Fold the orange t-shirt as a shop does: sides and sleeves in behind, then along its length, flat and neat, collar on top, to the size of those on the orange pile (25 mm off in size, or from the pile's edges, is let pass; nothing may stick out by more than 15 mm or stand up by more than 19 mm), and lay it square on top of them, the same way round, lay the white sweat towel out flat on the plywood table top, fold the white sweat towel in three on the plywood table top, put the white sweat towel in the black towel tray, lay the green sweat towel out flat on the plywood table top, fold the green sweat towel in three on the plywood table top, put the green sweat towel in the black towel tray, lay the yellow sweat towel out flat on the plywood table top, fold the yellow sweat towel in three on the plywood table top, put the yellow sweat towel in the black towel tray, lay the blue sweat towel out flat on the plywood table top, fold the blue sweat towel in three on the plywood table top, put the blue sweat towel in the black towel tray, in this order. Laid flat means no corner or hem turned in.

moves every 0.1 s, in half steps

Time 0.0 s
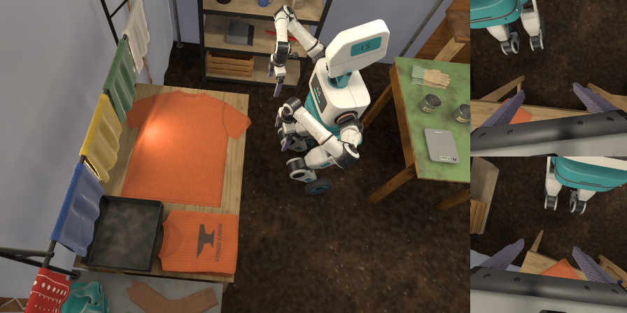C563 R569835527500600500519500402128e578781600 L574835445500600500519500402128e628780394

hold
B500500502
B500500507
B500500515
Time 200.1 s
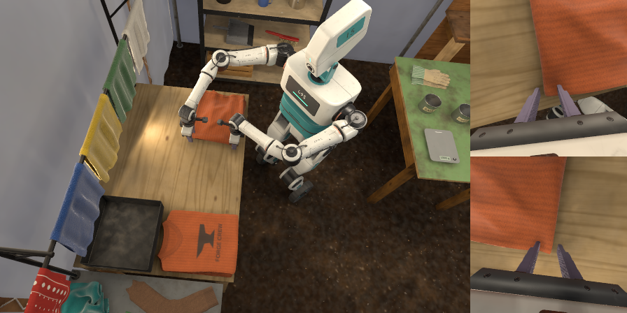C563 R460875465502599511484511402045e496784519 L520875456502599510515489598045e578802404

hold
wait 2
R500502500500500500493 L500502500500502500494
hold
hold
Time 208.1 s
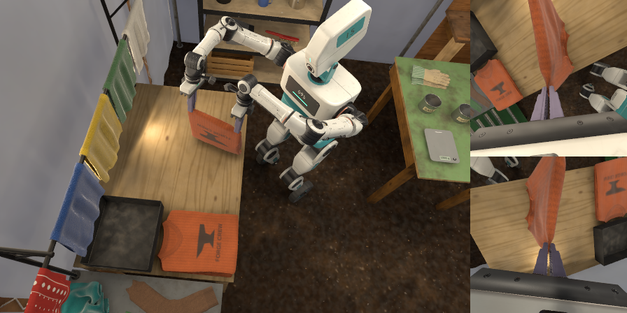C563 R465800457490598482456479413006e502752536 L519800430491598481544521587006e585749402

R514462477493512503500 L502462452493512503500
R515462479493514503500 L503462454493512503500
R516464481495514504500 L502462458493514503500
R517464482495516504500 L503464460493516505500
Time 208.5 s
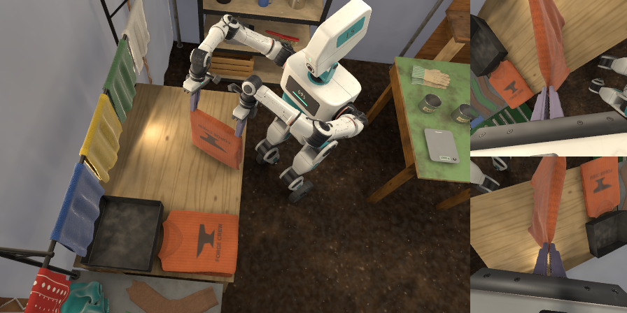C563 R469792452485597479448474419006e504748535 L519792421486596477552526581006e590746398

R519464484493516505500 L503466460493516505500
R522466485493516505500 L503466460493516505500
R524468484493514505500 L504468462495516504500
R524470484495514504500 L507468463495514504500
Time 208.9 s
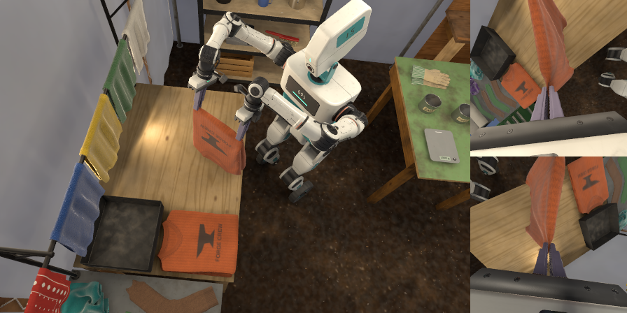C563 R474785449479595476440468427006e506744534 L520785412480595476561531573006e595744393

R524470486495514504500 L505470465495514504500
R525472488495514504500 L505470465495514504500
R525472488495514504500 L505472465495512504500
R524474486495512504500e517476495 L506474467495512504500
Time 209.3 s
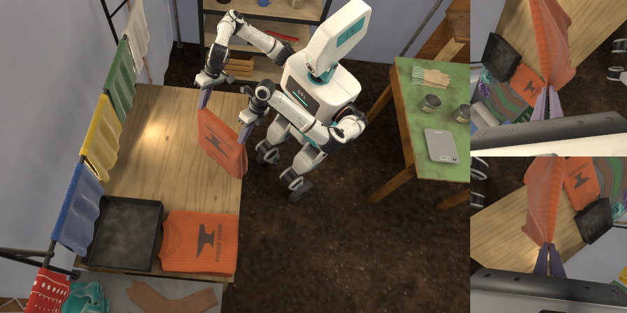C563 R479778446474593475434464434006e508740533 L521779405475593475566536566006e600742389

R524476486495512504500 L505476470495512504500
R524478490495512504500 L506478472495512504500
R524478490497510503500 L505478474495510504500
R522480491497510503500 L505480474495510504500
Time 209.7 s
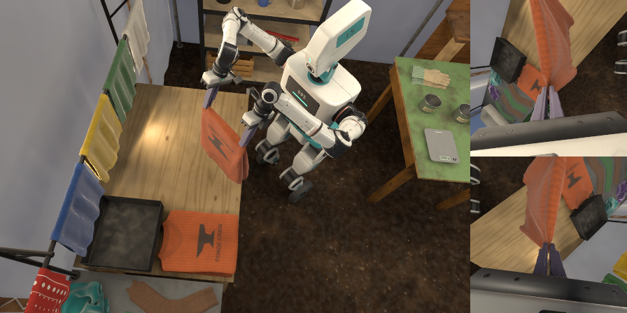C563 R484774443469592475430460441006e512735532 L522774399470592474570540559006e604742386

R522482489497510503500 L505482474496510501500
R519484493496508501500 L506484478496508501500
R511488496496504501500 L504490488
R504496499498502501500
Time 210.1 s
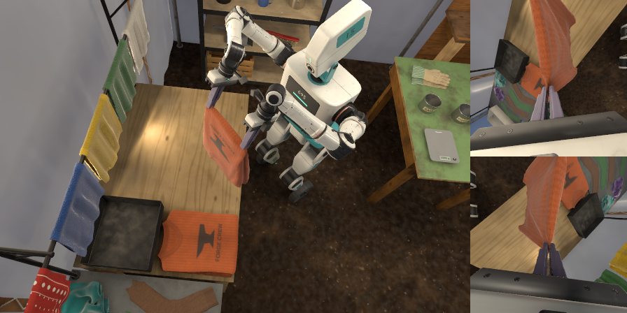C563 R488771442466591475428458445006e514733530 L523771395468591474572542555006e607741384

hold
L500500500500502500500
hold
hold
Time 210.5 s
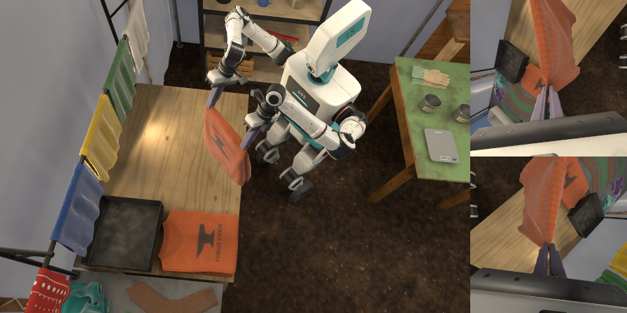C563 R488771442466591475428458445006e514733530 L523771395467591474573542554006e607741384

hold
hold
hold
hold
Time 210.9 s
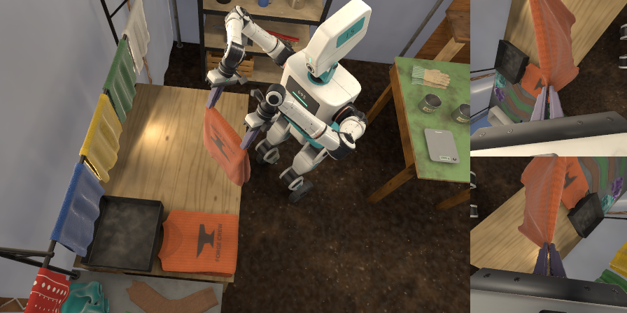C563 R488771442466591475428458445006e514733530 L523771395467591474573542554006e607741384

hold
hold
hold
hold
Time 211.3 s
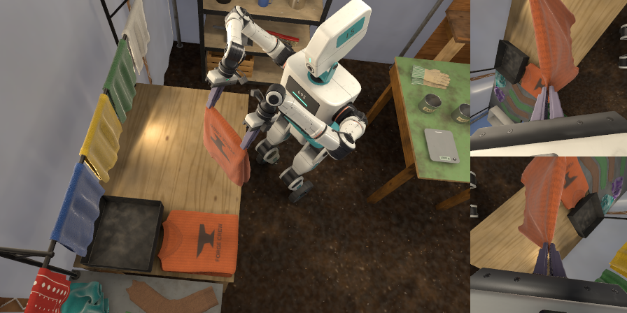C563 R487771442466591475428458445006e514733530 L523771395467591474573542554006e607741384

hold
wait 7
B500500506
B500500515
B500500526
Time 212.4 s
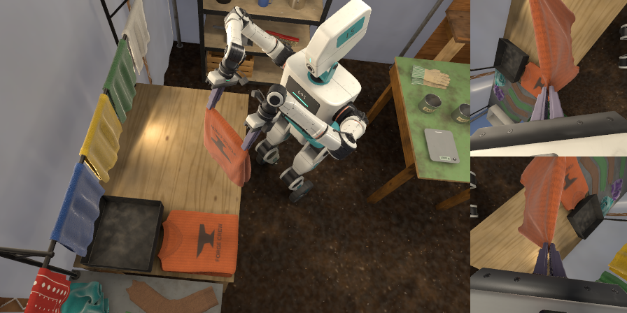C563 R488771439467591474429458444006e513733528 L525771393468591473572542556006e609741384

L501498497 B500500535
R501500497 B500500544
L502500499 B500500552
L502500499 B500500560
